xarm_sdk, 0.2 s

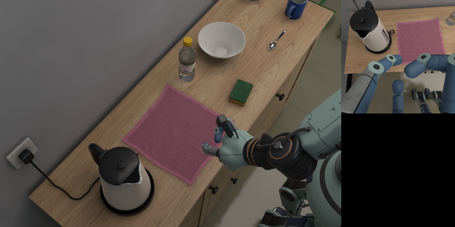R 332 291 360, 71 0 -70, -38 -84 -39, 10, tips 0 0 147, 17 10 109, -17 10 108. Camera 155 654 1192, 32 -40 -86, -80 -60 -2
arm.set_servo_cartesian([332.0, 291.3, 359.6, -151.0, -36.8, -42.9])
arm.set_gripper_position(57)
arm.move_thumb(0.0, 0.0, 146.7)
arm.move_index(16.6, 9.5, 108.5)
arm.move_middle(-16.6, 9.7, 108.1)

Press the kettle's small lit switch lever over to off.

arm.set_servo_cartesian([350.6, 288.7, 353.1, -147.4, -29.8, -50.1])
arm.set_gripper_position(59)
arm.move_thumb(0.0, -0.1, 146.5)
arm.move_index(16.7, 9.6, 108.6)
arm.move_middle(-16.2, 9.1, 108.3)
